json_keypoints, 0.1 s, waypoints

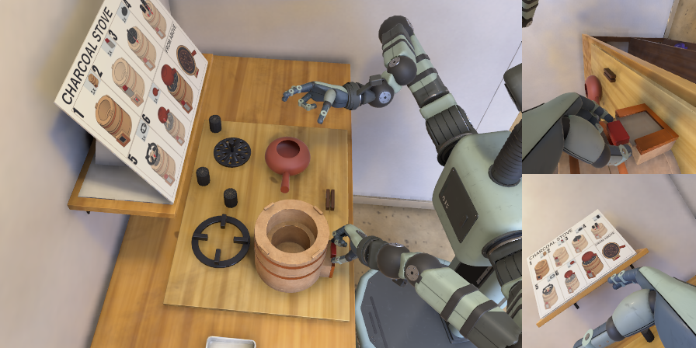R 476 -197 327, 76 65 0, 65 -75 12, 81, tips 13 -10 103, 20 89 104, 5 90 105, -9 34 61. L 434 46 90, 61 -14 -78, 23 97 0, 25, tips 12 -14 104, 13 -65 105, 5 -37 62, -9 -34 56. Base. Camera 694 575 1128, -9 -60 -80, -99 15 0
{"right": {"points": [385.1, -275.1, 328.0, 443.3, -158.9, 321.2, 508.6, -234.5, 333.6], "thumb": [12.6, -10.5, 103.3], "index": [19.7, 88.9, 104.3], "middle": [5.3, 89.6, 105.3], "ring": [-8.6, 33.8, 60.9]}, "left": {"points": [360.7, 62.7, 184.2, 438.7, 67.6, 90.5, 428.5, 24.2, 90.3], "thumb": [12.2, -13.9, 104.4], "index": [12.5, -65.4, 105.0], "middle": [5.5, -36.9, 62.4], "ring": [-8.7, -33.8, 55.6]}, "base": [0.0, 0.0, 0.000]}

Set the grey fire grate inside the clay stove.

{"right": {"points": [385.1, -274.9, 328.0, 443.3, -158.7, 321.2, 508.6, -234.3, 333.7], "thumb": [12.5, -10.3, 103.3], "index": [19.8, 89.0, 104.3], "middle": [5.5, 89.6, 105.3], "ring": [-8.6, 33.8, 55.9]}, "left": {"points": [360.7, 62.7, 184.2, 438.7, 67.8, 90.5, 428.4, 24.0, 90.3], "thumb": [12.3, -14.4, 104.4], "index": [12.6, -64.6, 105.0], "middle": [5.5, -36.9, 62.5], "ring": [-8.7, -33.8, 55.0]}, "base": [0.4, -0.1, 0.001]}
